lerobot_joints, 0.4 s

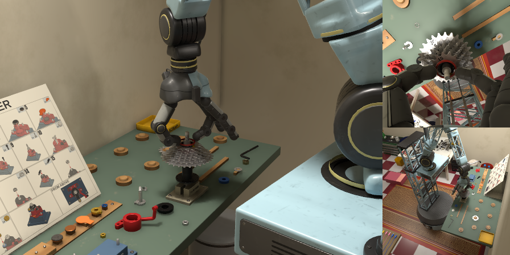R joints -22 22 -34 131 18 33 89, 525 -73 143, -1 -4 -100, -40 -91 4, 32, tips 0 -29 158, 30 111 167, 0 26 160, -30 111 167. Torso joints 510. Camera -206 791 618, 60 -72 -36, -77 -64 0
{"j1.pos": -22.4, "j2.pos": 21.6, "j3.pos": -34.1, "j4.pos": 130.8, "j5.pos": 18.1, "j6.pos": 32.5, "j7.pos": 88.7, "grip.pos": 21, "thumb_x.pos": 0.0, "thumb_y.pos": -29.1, "thumb_z.pos": 157.8, "index_x.pos": 30.3, "index_y.pos": 111.0, "index_z.pos": 167.2, "middle_x.pos": 0.0, "middle_y.pos": 26.0, "middle_z.pos": 160.0, "ring_x.pos": -30.3, "ring_y.pos": 111.4, "ring_z.pos": 167.3, "t1.pos": 510.0}

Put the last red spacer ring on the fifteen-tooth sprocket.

{"j1.pos": -21.3, "j2.pos": 21.9, "j3.pos": -33.3, "j4.pos": 131.1, "j5.pos": 19.2, "j6.pos": 31.8, "j7.pos": 87.4, "grip.pos": 11, "thumb_x.pos": 0.0, "thumb_y.pos": -26.9, "thumb_z.pos": 156.2, "index_x.pos": 30.3, "index_y.pos": 111.1, "index_z.pos": 167.1, "middle_x.pos": 0.0, "middle_y.pos": 20.9, "middle_z.pos": 158.2, "ring_x.pos": -30.3, "ring_y.pos": 111.1, "ring_z.pos": 167.5, "t1.pos": 510.0}
